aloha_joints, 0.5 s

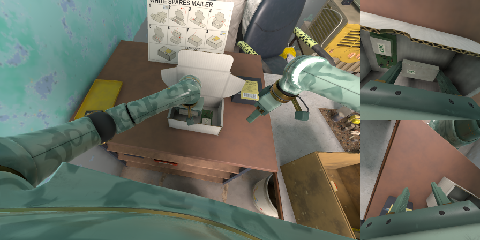R joints 76 43 -85 97 108 -93 35, 478 -190 117, -1 14 -99, -72 68 11, 56. L joints 44 12 -57 85 59 -107 89, 504 66 21, 27 1 -96, -4 100 0, 85. Torso joints 362. Base. Head 13 59. Camera 123 16 583, 50 12 -86, 23 -97 0
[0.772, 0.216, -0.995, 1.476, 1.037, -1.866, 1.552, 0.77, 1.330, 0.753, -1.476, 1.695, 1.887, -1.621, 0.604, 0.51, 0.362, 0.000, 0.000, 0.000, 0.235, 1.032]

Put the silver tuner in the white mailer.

[0.752, 0.208, -0.976, 1.471, 1.011, -1.859, 1.533, 0.73, 1.332, 0.753, -1.475, 1.696, 1.889, -1.622, 0.606, 0.51, 0.362, 0.000, 0.000, 0.000, 0.234, 1.032]
